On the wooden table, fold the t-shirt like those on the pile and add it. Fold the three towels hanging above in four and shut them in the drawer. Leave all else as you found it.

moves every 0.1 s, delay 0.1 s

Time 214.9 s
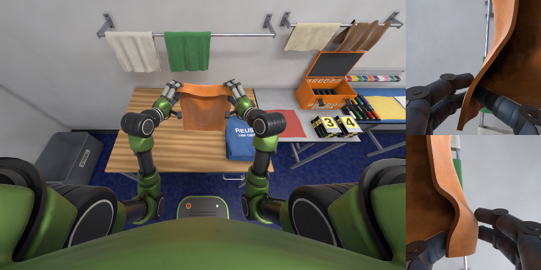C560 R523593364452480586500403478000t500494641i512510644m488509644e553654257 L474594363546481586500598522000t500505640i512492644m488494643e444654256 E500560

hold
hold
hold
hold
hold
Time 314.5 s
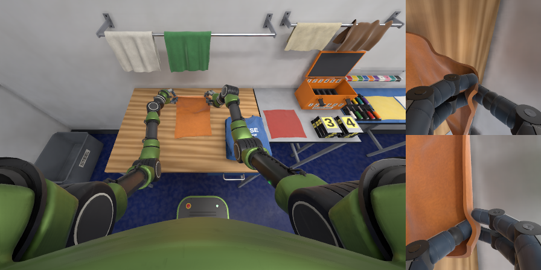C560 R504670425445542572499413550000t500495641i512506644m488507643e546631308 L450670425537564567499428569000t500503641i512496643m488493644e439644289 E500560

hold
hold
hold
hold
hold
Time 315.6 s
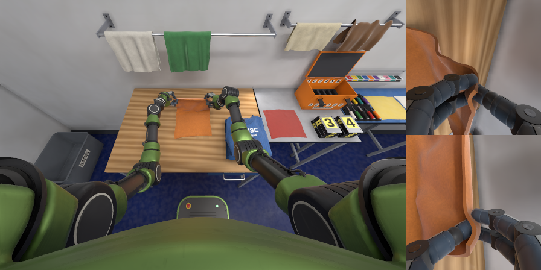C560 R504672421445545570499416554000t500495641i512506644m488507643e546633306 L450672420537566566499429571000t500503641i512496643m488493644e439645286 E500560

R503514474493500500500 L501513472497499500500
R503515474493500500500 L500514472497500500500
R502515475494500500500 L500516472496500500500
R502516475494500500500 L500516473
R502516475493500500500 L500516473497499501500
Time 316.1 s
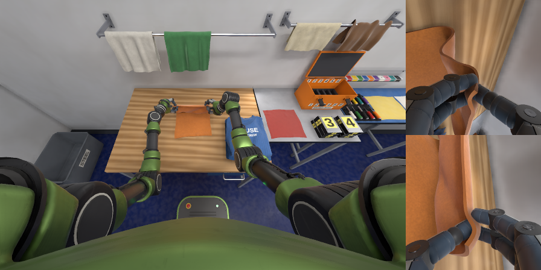C560 R505678412445551566499421561000t500495641i512506644m488507643e547637300 L450678410536569563499433574000t500503641i512496643m488493644e440649276 E500560

R502516475493500500500 L500517473497499501500
R502517475493501499500 L500516473497499501500
R502517475493501499500 L500517473497500500500
R502518476493501499500 L500517473497500500500
R502517476493500500500 L500518474497500500500
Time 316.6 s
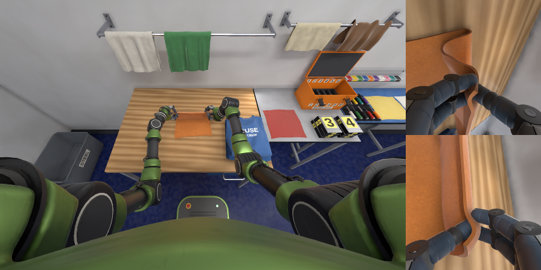C560 R505685403446557561499427568000t500495641i512506644m488507643e547641295 L450685400535571561499435576000t500503641i512496643m488493644e441652268 E500560

R502518476493500500500 L500518474497500501500
R502518476493500500500 L500518474497500501500
R503518476493501499500 L500518474
R503518476494501499500 L500518474498500500500
R502518476494500499500 L500518474498499500500
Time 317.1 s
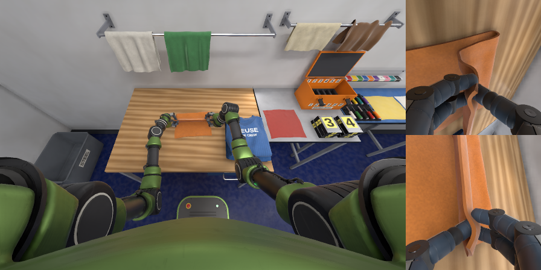C560 R506692394446563556499433574000t500495641i512506644m488507643e548644290 L451692391534574558500438579000t500503641i512496643m488493644e442654259 E500560

R502518476494500500500 L499518474497499500500
R502518476494500500500 L499518474
R503518477494500500500 L500518474497500500500
R503519477494500500500 L500519475497500500500
R502518477494500500500 L499518476497500500500
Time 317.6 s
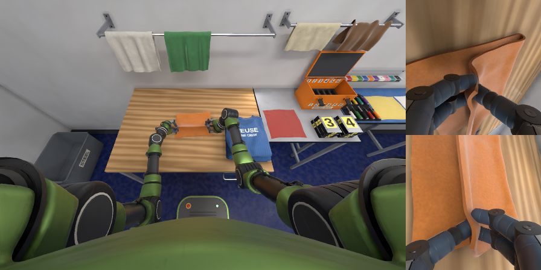C560 R506700385446567551499439579000t500495641i512506644m488507643e548646285 L451700381534576556499441581000t500504641i512496643m488493644e443654251 E500560

R502517480495500500500 L499516479497500500500
R502514483496500500500 L499513483
L499508489498500500500
R502504494
hold
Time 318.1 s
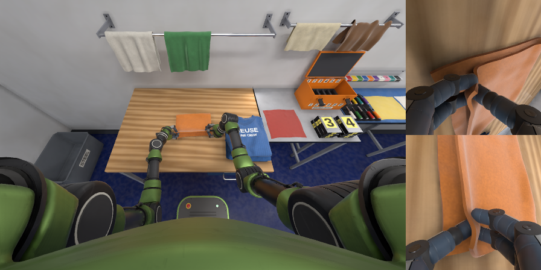C560 R506705379446570547499444583000t500495641i512506644m488507643e549648282 L451705375534578553499444583000t500504641i512496643m488493644e444655246 E500560

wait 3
R501499499 Lt500481488i500516492m500518491
L498498500t500483490i500514493m500516492
R500498499t500516491i500486493m500487494 L498497500t500488494i500509496m500511495
R500497499t500501500i500499499m500499500 L497497500t500502501i500497501m500500499
Rt500490504i500508502m500507502 L497496499t500511504i500490503m500493502
R501497500t500486505i500511503m500510503 L497496499t500512504i500489503m500493502
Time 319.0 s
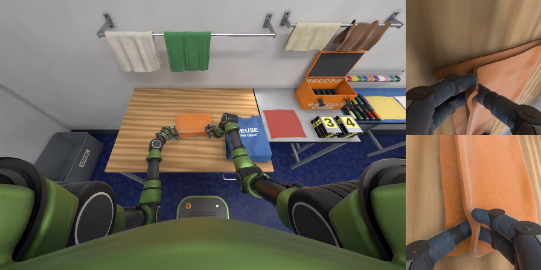C560 R506705378446570547499444583000t500495641i512507644m488507644e549648281 L451705374534578553499444583000t500504642i512496644m488492645e444655246 E500560

R500497500t500484504i500512502m500512502 L498496499t500515503i500486502m500490501
R500496499t500492502i500507501m500507501 L499497499t500507501i500494501m500495500
Rt500495500i500505500m500505500 L499497499t500506500i500494500m500494500
R500497497t500497500i500504500m500504500 L499497498
R501497494t500496500i500505500m500505500 L498496494t500505500i500495500m500494500
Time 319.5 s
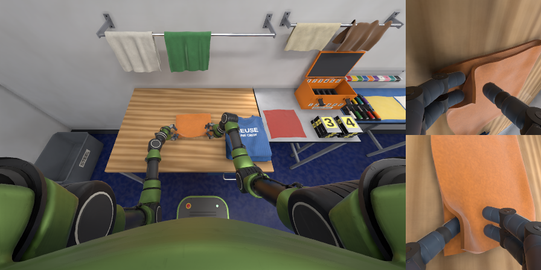C560 R506704378446570547499444583023t500479646i512519647m488519646e549648281 L450704374534578553499444583021t500520646i512482647m488482647e444655246 E500560

R501496489t500497500 L498496489t500503500m500496500
R502496484t500495500i500505500m500505500 L498496484t500505500i500494500m500494500
R503494481t500497500 L498495481i500496500m500497500
R504487480t500495500i500505500m500505500 L497488479t500506500i500494500m500495500
R504479481500500500500 L496479480t500503500i500497500
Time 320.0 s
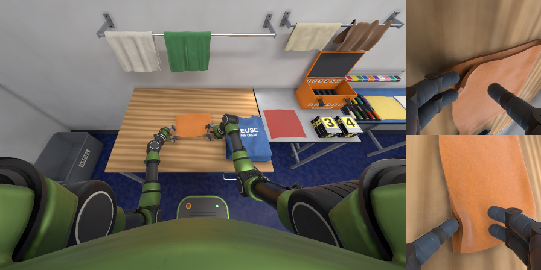C560 R507703374446570547499444583035t500473646i512526647m488526647e549649277 L449703370534578553499444583034t500526646i512475647m488475647e444654242 E500560

R504476484t500497500i500503500m500503500 L496475484t500504500i500496500m500496500
R503476488 L497476489t500502500
R502483493 L498483493
R501490496
hold
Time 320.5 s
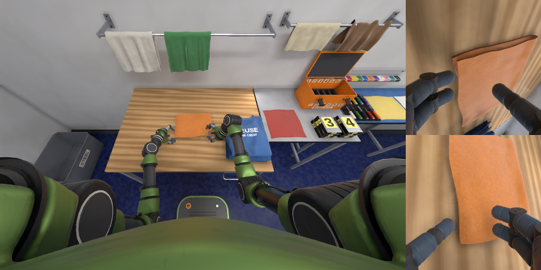C560 R508696369447570547499444583043t500469646i512529647m488529647e550651272 L448696365534578553499444583044t500531646i512470647m488470647e445654236 E500560

hold
hold
R498498497498503500500 L501498500500502502500
R495496494496507501500 L501497502500505504500
R490494491493513501500 L502496506499509508500
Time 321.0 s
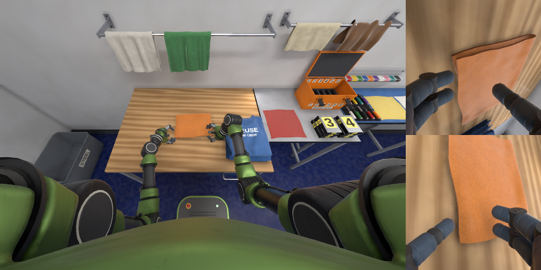C560 R508694368447571547500445583043t500469646i512530647m488530647e550651272 L448694365533578552500444583044t500531646i512470647m488470647e446654236 E500560

R486492488491517502500 L502495508498511510500
R482492487489520502500 L503495510498513512500
R481492486489522502500 L503495509498514513500
R480493486488522502500 L503495510498515513500
R480493486488522502500 L503496509498515513500
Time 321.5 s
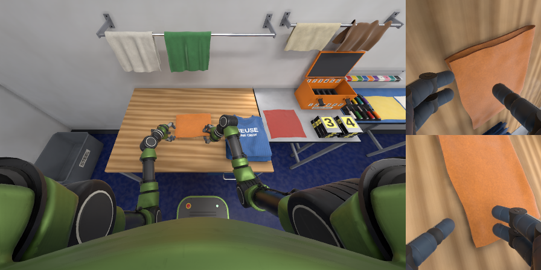C560 R502692364457576549522456587043t500469646i512530647m488530647e549652269 L449693368530584546521448583044t500531646i512470647m488470647e444654242 E500560

R480494486488522503500 L504496509498515514500
R480495486489522503500 L504497509498515514500
R480495486489523503500 L504497509497515514500
R479496486488522502500 L504497509497515513500
R478496487488522502500 L505498508497515513500
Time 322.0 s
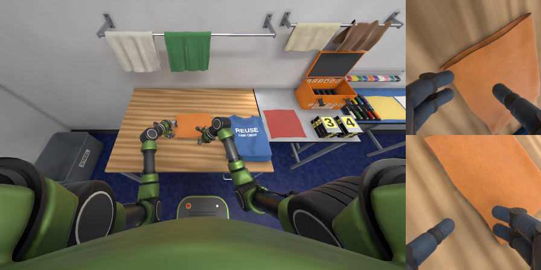C560 R495690359470582548549470582043t500469646i512530647m488530647e548652266 L450692371522590538546456578044t500531646i512470647m488470647e443654250 E500560

R478497488488522502500 L505498508498515513500
R477498488489523502500 L505498508498516512500
R476499488490523501500 L505498508497518510500
R475499487491523500500 L505499508496520508500
R473500487491523499500 L506500509495522507500
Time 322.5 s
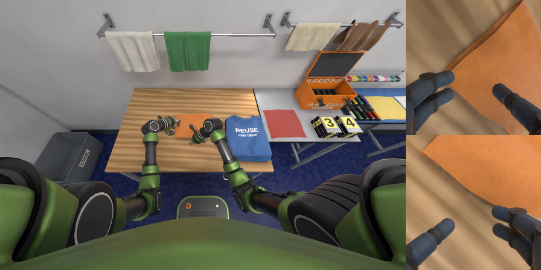C560 R486690355482589542572482567043t500469646i512530647m488530647e545652266 L451692375515594530567468567044t500531646i512470647m488470647e442654259 E500560

R472502487492523499500 L506501509494523506500
R471503488492524498500 L507501509493524505500
R470504488492524498500 L507502508493524505500
R470505488492524498500 L508502508493524505500
R470507488492523498500 L508503508494524505500
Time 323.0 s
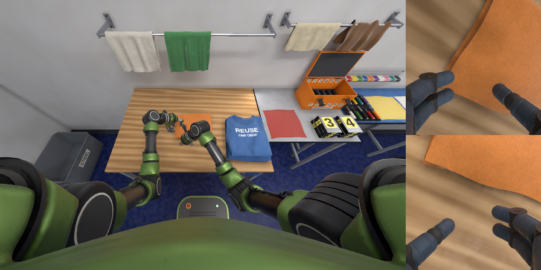C560 R476691350497594535589487543043t500469646i512530647m488530647e541651267 L454693378514597518587479545044t500531646i512470647m488470647e441651273 E500560

R469508488492523498500 L509504508494525504500
R468509489492523497500 L509505507494525504500
R469509489492523497500 L509506507493524505500
R472508491493520498500 L508505506494520504500
R478507492495516499500 L507504504495516504500
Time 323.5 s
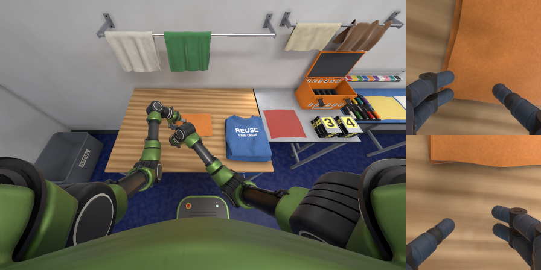C560 R464695346510597523598486515043t500469646i512530647m488530647e534649271 L457696381512599505598487516044t500531646i512470647m488470647e440645287 E500560

R486504494497510500500 L505502502497511502500
hold
hold
R500500499
R501500499500500500500
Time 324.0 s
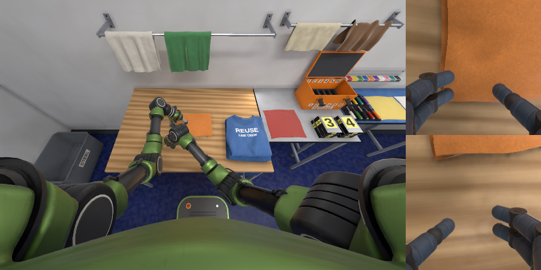C560 R459696344513597518599486505043t500469646i512530647m488530647e529647272 L458697382510599501599490504044t500531646i512470647m488470647e441641294 E500560

hold
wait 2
B503501500
B512503500
R500499500 B525506500
L500501502 B536509500
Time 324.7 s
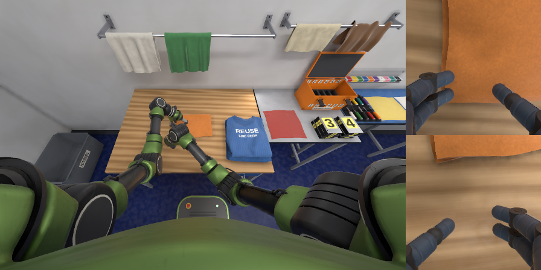C560 R459696345513597519599486505043t500469646i512530647m488530647e529648273 L458696383510599501599490504044t500531646i512470647m488470647e440641295 E500560

B544511500
B546511500
R500500500 B544511500
B536509500
B525506500
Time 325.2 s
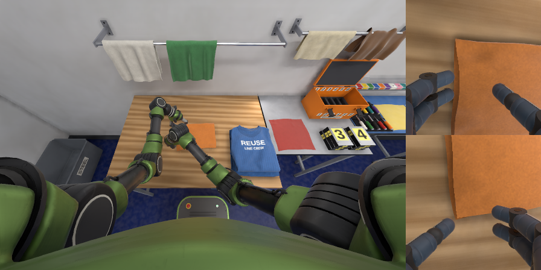C560 R460697343513598518599486505043t500469646i512530647m488530647e530647269 L458697381510599500599490504044t500531646i512470647m488470647e442641291 E500560

B512503500
hold
hold
hold
hold
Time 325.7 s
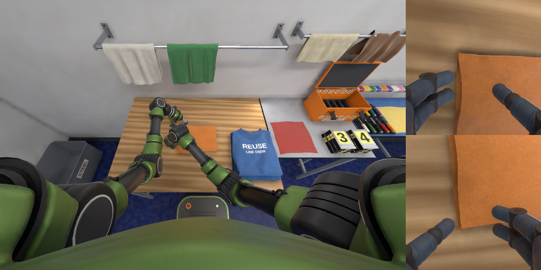C560 R459696344513597519599486505043t500469646i512530647m488530647e529648273 L458696382510599501599490504044t500531646i512470647m488470647e441641294 E500560

hold
hold
hold
hold
hold
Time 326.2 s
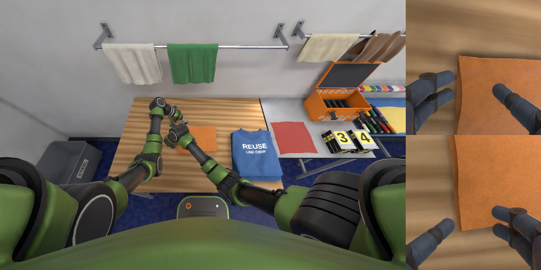C560 R459696344513597518599486505043t500469646i512530647m488530647e529647272 L458697382510599500599490504044t500531646i512470647m488470647e441641294 E500560

hold
hold
hold
hold
R501502499 L501501499
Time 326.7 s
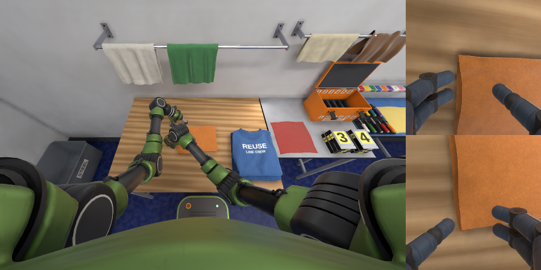C560 R459696344513597518599486505043t500469646i512530647m488530647e529647272 L458697382510599501599490504044t500531646i512470647m488470647e441641294 E500560

R501504498 L501504498
R501509498 L501509498
R501512499 L501512499
R501515499 L501514499
R502516499 L501515499
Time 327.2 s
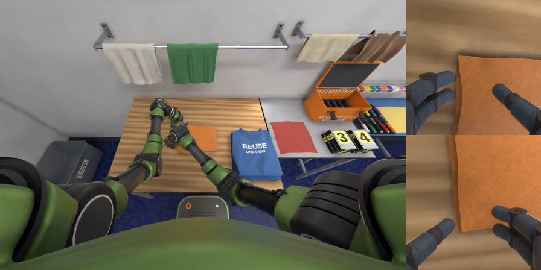C560 R459699344513597518599486505043t500469646i512530647m488530647e529647272 L458699382510599500599490504044t500531646i512470647m488470647e441641294 E500560

R502516499 L501516498
R502516499500501500500 L501515499
R501515499 L501515499
R501515499 L501515499
R501513499 L501513499
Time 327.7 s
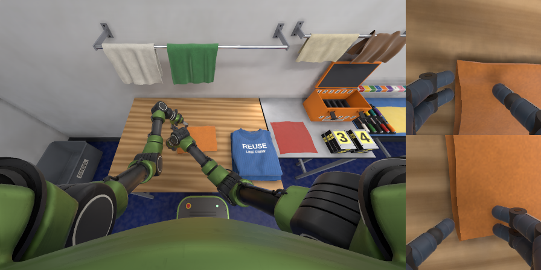C560 R460706344514597518599485504043t500469646i512530647m488530647e530648272 L458706382510599500599490504044t500531646i512470647m488470647e441641295 E500560

R501510499t500502500i500499500 L501510499t500499500i500501500m500501500
R501507499500500499500t500501500m500499500 L501506499t500495499i500504499m500504499
R502503499t500503500i500497500m500497500 L502503499t500497500i500504500m500503500
R503501499500500498500t500510497i500492498m500493498 Lt500490497i500508498m500508498
R504501499t500520493i500485496m500485496 L503500499500500499500t500480493i500516496m500516496
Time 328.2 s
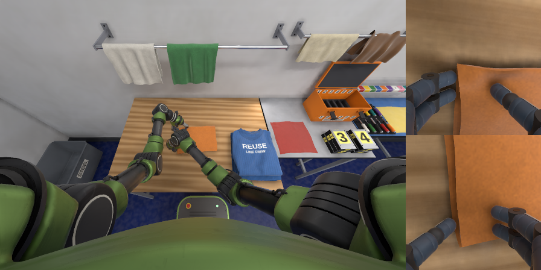C560 R460709344514597518599485504040t500471646i512528647m488528647e529647272 L459709382510599501599490504038t500528645i512473646m488473646e441640296 E500560

R504501499500500498500t500529487i500477492m500476492 L503499499t500470487i500524492m500524492
R503500499500500498500t500522491i500482494m500480494 L503499500
R503499499500500498500t500508498i500491498m500490498 L503499499500500499500t500489497i500511497m500511497
R503499499500500498500t500501502i500497501m500496501 L503499499500500498500t500495500i500508499m500507499
R503499499500500497500t500498503i500500501m500499501 L504499499t500499502i500504500m500504500
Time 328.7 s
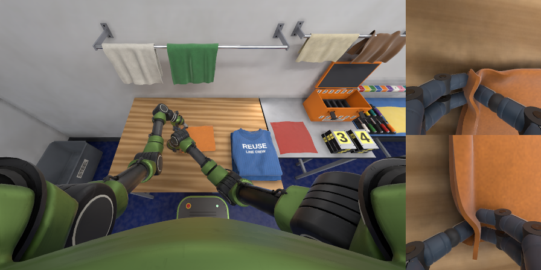C560 R461709344517597518598482504001t500493639i512511643m488512643e529647272 L459709382512599500599488504004t500508639i512487644m488487643e441640296 E500560

R503500499t500492504i500504502m500504502 L504499499500500498500t500506504i500498501m500498501
R503500499500500497500t500487505i500508503m500508503 L504499499501500498500t500511505i500494502m500494502
R504500499501500497500t500489505i500506503m500507503 Li500496501m500495502
R503500499501500497500t500492504m500506503 L503500499500500498500t500507503i500497501m500496502
R503500499500500497500t500500501i500499500m500501501 L503499499500500498500t500502502i500501501m500500501
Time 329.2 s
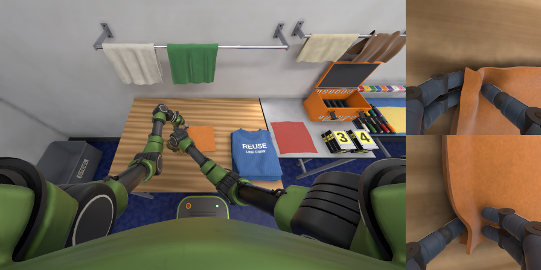C560 R462709344520596518598478504018t500482645i512518646m488517646e528647273 L461709382514599501599486504019t500518645i512482646m488482646e441640295 E500560

R503501499500500497500t500509497i500492497m500493498 L503499500500500497500t500491497i500507498m500507498
R504501499500500497500t500520491i500483494m500484494 L503500500500500497500t500478490i500517494m500517494
R504501499t500528484i500477490m500477490 L503500500500500497500t500469482i500525488m500525488
R503500499500500498500t500521489i500483493 L503500499500500497500t500475485i500521490m500521490
R503500499t500514494i500488496m500488496 L503499499
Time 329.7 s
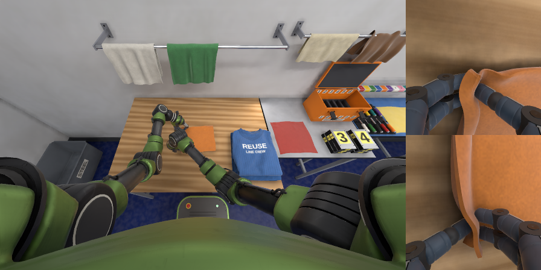C560 R463709344524595518597475504002t500491642i512510644m488510644e528647273 L461709382518598501598482504001t500509641i512490644m488490644e440640296 E500560

Rt500508497i500493498m500493498
Rt500507497i500494498m500494498 L502499499t500477487
Rt500508497i500493498
Rt500512495i500491497m500491497 Lt500477486i500519491
Rt500517491i500486494m500486494 Lt500476486i500520491m500519491
Rt500521489i500483492m500483493 Lt500476485
Rt500524486i500480490m500481491 Li500520490
Rt500527483i500478488m500479489 Lm500520490
Ri500478489 Li500520490
Rm500479489
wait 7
L502500500
hold
hold
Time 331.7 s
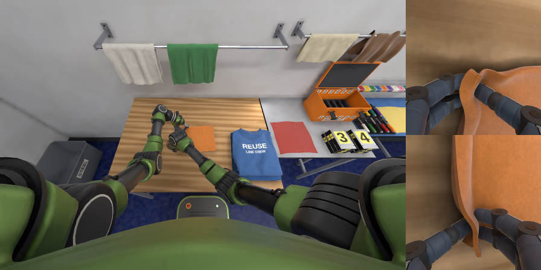C560 R463709344525595518596474504001t500491642i512509644m488509644e528647273 L462709382519598501598481504001t500509642i512491644m488491644e440640296 E500560

L502499499
hold
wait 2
R502497499 L501496499500500501500
R502493499500500501500 L502492499
R504487499500500502500 L504487499500500502500
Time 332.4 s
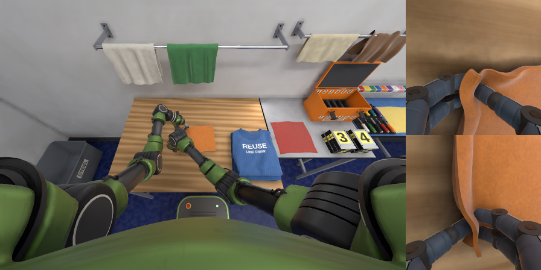C560 R464709344525595518596474504001t500491642i512509644m488509644e528647273 L462709382519598500598481504001t500509642i512491644m488491644e440640296 E500560

R506482499500500503500t500522488i500482492m500482492 L506482500501500502500
R508480499500500503500t500517491i500487494m500487494 L508480500501500503500
R509479499501500503500t500511495i500491497m500491497 L509479499500500503500
R511479499500500503500t500511496i500492497m500492497 L511479499500500503500
R513480499500500503500 L513480499500500503500
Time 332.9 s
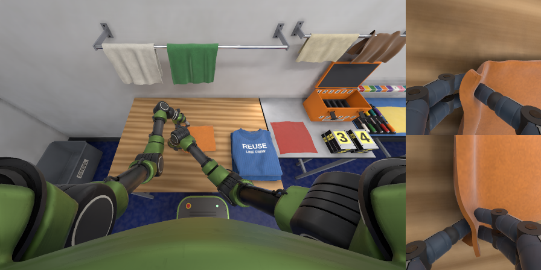C560 R466702344522596518597477504002t500490643i512509645m488509645e530648272 L464702382516599501599484504001t500508641i512491644m488491644e442641295 E500560

R515481500500500503500 L514481500500500503500
R516483500500500504500i500491497 L516482500500500504500
R517484500i500490496m500491496 L517484500500500504500
R518485500500500503500 L518484500500500504500
R519486500500500504500 L519486499500500503500
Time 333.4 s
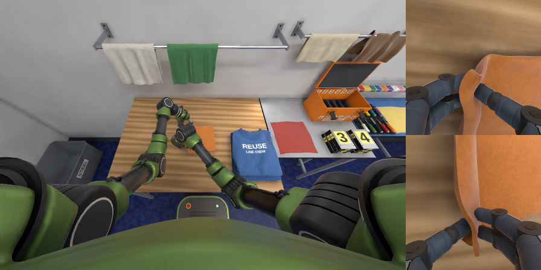C560 R471696344517597518598482504002t500490644i512509645m488509645e534649270 L470696382511599501599489504001t500508641i512491644m488491644e444641294 E500560

R520488499500500504500 L520487500500500504500
R521489499500500504500t500512494 L521489500500500504500
R521490499500500504500 L522490500500500504500
R522492500500500504500 L522491500500500504500
R522493500500500504500 L522492500500500504500
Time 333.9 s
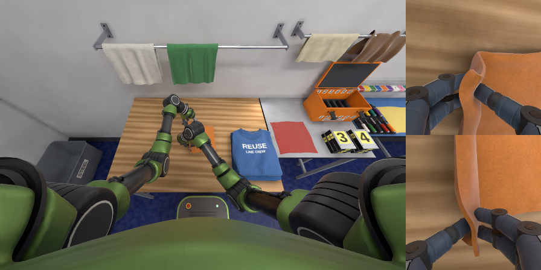C560 R478691345512598518599487504002t500490644i512509645m488509645e539651267 L477692382506600501600494504001t500508641i512491644m488491644e448640295 E500560

R519495500500500503500 L519494500
R516496499500500503500 L516496499500500503500
L510498499
hold
hold
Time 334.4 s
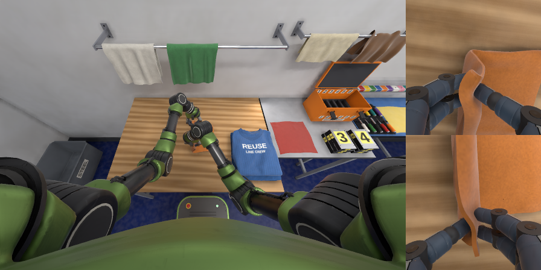C560 R484690345508598518600491504002t500490644i512509645m488509645e543652264 L483690383502600500600498504001t500508641i512491644m488491644e451640296 E500560

hold
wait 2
R504500499 L503499500
R508500500500500501500 L507500500500500501500
R513501500 L512500501
R517501501500500502500 L515501501501500502500
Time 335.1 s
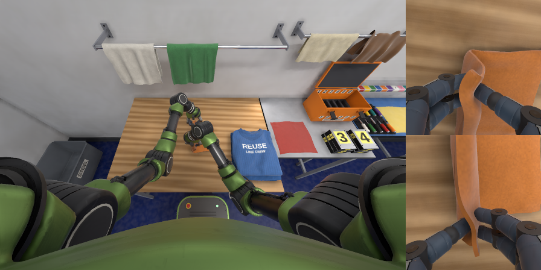C560 R485690345508598518600491504002t500490644i512509645m488509645e543652264 L484690383501600500600498504001t500508641i512491644m488491644e452639296 E500560

R520502501500500503500 L518501501501500503500
R521502502500499503500 L519502501500499503500
R522503501500499503500 L519502501500499503500
R521503502500499503500 L519503501500499503500
R521504502500499503500 L519504501
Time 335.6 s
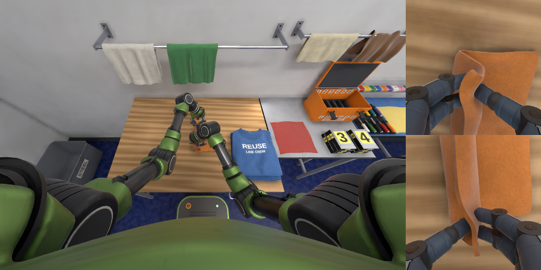C560 R492691346504598518600495505002t500490644i512509645m488509645e546653261 L490691384498600500600502505001t500508641i512491644m488491644e455638298 E500560

R521505502500500503500 L519504502500499503500
R521505501500500503500 L519504502500500503500
R521506501500500503500 L519505502501500503500
R521506502500499503500 L518507501501500503500
R520508501500499503500 L518508501501499503500
